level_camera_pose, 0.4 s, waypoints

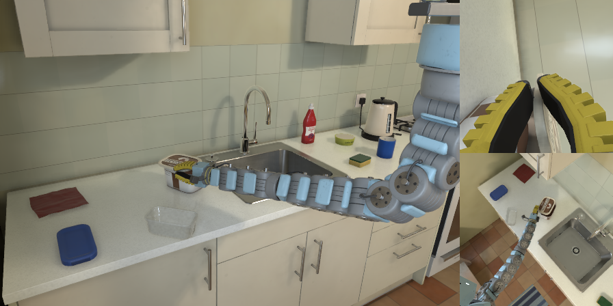R -192 548 1196, -89 8 45, -10 -99 -2, 6. Base. Camera 658, 1 37 93, 100 -1 0
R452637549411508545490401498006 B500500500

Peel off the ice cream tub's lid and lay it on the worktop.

R452631549411509545490400500004
